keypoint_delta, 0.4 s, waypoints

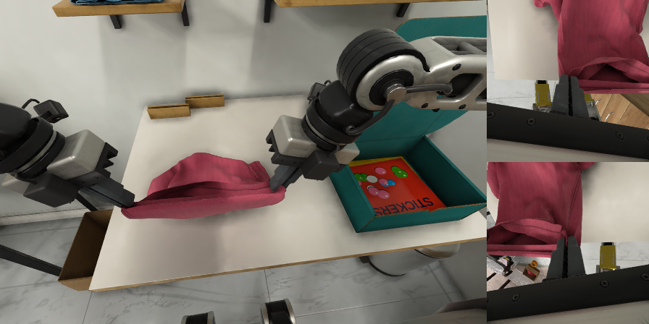R 61 297 201, -34 94 -1, 93 34 12, 3. L -194 296 170, 34 94 7, 93 -34 10, 2. Base. Head -8 50. Camera 1248, 0 77 64, 100 0 0

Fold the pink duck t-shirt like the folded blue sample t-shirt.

R502514488507503481499499479 L501514487497502482505499482 B500500500
